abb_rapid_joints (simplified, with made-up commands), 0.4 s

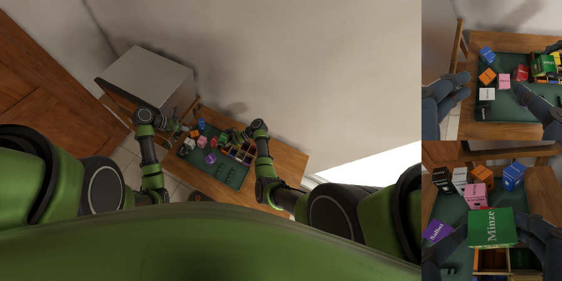R joints 0 7 74 52 -108 9, 493 -44 166, 27 67 -69, 93 -37 0, 56, tips 0 -37 145, 12 36 146, -12 36 146. L joints 16 -6 120 57 -111 57, 482 187 325, 52 -27 -81, -46 -89 1, 58, tips 0 38 146, 12 -37 146, -12 -37 146. Torso joints 795. Base. Head 5 66. Camera 92 6 1017, 40 4 -91, 9 -100 0
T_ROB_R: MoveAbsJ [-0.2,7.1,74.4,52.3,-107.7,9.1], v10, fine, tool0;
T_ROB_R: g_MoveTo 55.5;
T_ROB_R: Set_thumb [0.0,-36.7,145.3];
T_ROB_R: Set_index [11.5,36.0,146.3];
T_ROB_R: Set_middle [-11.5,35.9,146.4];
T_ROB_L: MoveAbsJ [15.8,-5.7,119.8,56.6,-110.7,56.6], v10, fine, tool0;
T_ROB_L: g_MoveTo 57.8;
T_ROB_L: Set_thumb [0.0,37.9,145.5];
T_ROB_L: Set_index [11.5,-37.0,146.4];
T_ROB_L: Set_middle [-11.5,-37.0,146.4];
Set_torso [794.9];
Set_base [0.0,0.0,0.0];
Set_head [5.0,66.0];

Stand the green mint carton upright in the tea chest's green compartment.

T_ROB_R: MoveAbsJ [8.1,14.0,61.1,48.5,-106.9,0.7], v200, fine, tool0;
T_ROB_R: g_MoveTo 40.7;
T_ROB_R: Set_thumb [0.0,-31.6,144.6];
T_ROB_R: Set_index [11.5,32.0,145.6];
T_ROB_R: Set_middle [-11.5,30.9,145.7];
T_ROB_L: MoveAbsJ [15.9,-5.7,119.9,56.6,-110.7,56.6], v10, fine, tool0;
T_ROB_L: g_MoveTo 58.0;
T_ROB_L: Set_thumb [0.0,37.9,145.7];
T_ROB_L: Set_index [11.5,-36.6,146.7];
T_ROB_L: Set_middle [-11.5,-36.6,146.7];
